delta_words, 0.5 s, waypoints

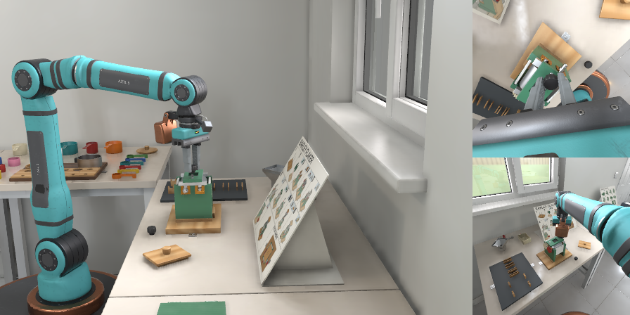R -138 411 1559, 0 100 0, -62 0 -78, 24. Camera 586, 0 24 97, 100 2 0

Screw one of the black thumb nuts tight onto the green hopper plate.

R down 16 away 1 close 24
